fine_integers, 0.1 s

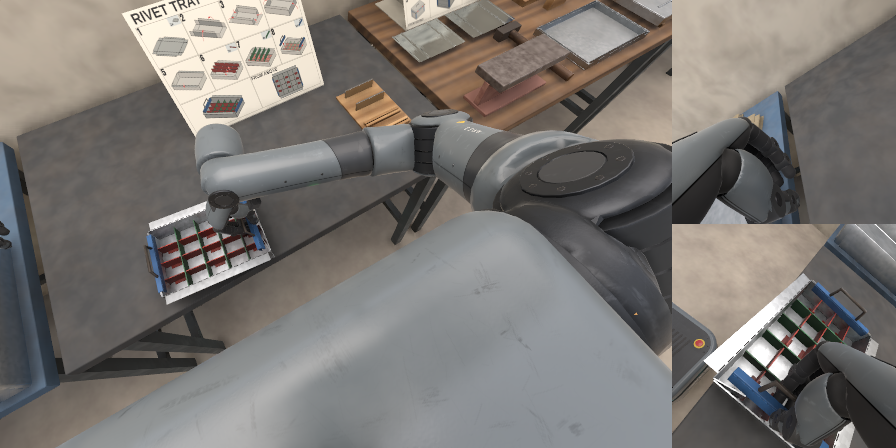R 443 2 855, -1 -39 -92, 1 92 -39, 3, tips 17 35 123, 24 56 124, 6 54 125, -14 43 57. L 597 414 949, 0 0 -100, -96 -28 0, 12, tips 16 -32 123, 25 -61 125, 6 -61 125, -13 -40 67. Base. Camera 103 -30 1457, 36 -21 -91, -50 -87 0
44282,182,85465,-165,-30687,6210,346,1708,3519,12278,2429,5585,12439,560,5444,12471,-1356,4290,5673,59726,41408,94931,25151,-18785,-44,1240,1638,-3201,12345,2476,-6104,12494,560,-6078,12464,-1309,-4014,6672,0,0,0

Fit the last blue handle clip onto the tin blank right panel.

44243,-536,85537,-179,-30698,6208,0,2165,6995,10467,2328,3683,11565,560,3427,11233,-1342,4252,5671,59708,41401,94926,25152,-18786,-43,1237,1646,-3210,12346,2450,-6100,12494,560,-6059,12427,-1333,-4022,6596,2,-1,2
